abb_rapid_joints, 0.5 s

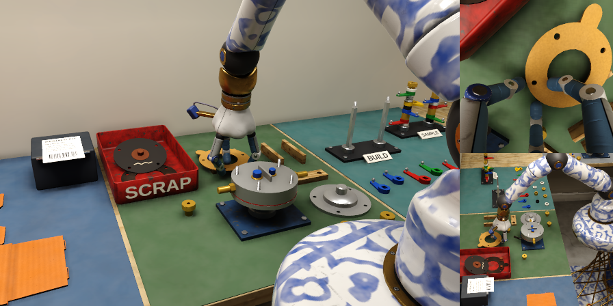R joints 6 50 -4 90 4 32 67, 602 -85 23, 12 -3 -99, 20 -98 6, 35, tips 0 -26 146, 22 12 145, -23 13 146. Torso joints 573. Base. Camera -65 379 429, 75 -52 -42, -56 -83 3
MoveAbsJ [5.9,50.5,-3.8,89.9,3.6,32.5,67.5], vmax, fine, tool0;
g_MoveTo 35.0;
Set_thumb [0.0,-25.5,146.2];
Set_index [21.7,12.1,145.4];
Set_middle [-22.8,12.8,145.8];
Set_torso [573.3];
Set_base [0.0,0.0,0.0];

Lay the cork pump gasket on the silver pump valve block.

MoveAbsJ [5.7,48.1,-4.1,90.2,3.6,34.7,67.4], vmax, fine, tool0;
g_MoveTo 47.3;
Set_thumb [0.0,-31.4,146.4];
Set_index [28.2,15.6,146.2];
Set_middle [-27.9,15.5,146.8];
Set_base [-0.1,-0.1,0.0];
